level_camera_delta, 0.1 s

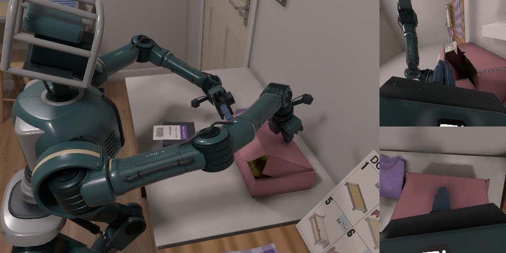R 334 713 869, 36 91 21, 51 -1 -86, 0. L 152 685 929, 24 0 -97, 41 91 10, 2. Base. Camera 830, 2 61 79, 100 -3 0

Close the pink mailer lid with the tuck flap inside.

R498505500499500501500 L503502500501499492498 B500500500
